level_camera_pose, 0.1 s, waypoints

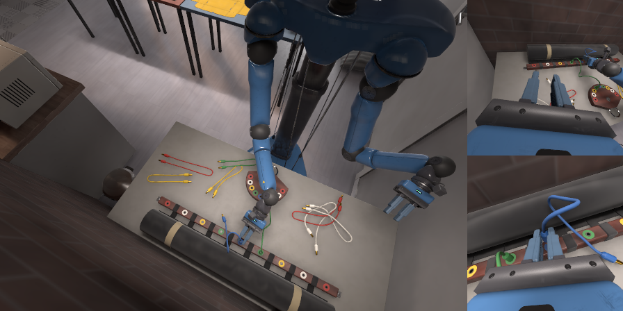R 25 995 67, -54 41 -74, -81 1 59, 14. L 552 774 136, -64 42 -64, -70 0 71, 27. Base. Camera 1080, -1 90 43, 100 1 0
R506749267446541426419501559014 L638694284436542436430500571027 B500500500

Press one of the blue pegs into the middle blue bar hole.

R506751267446541426419501559000 L638694284435542437431501572027
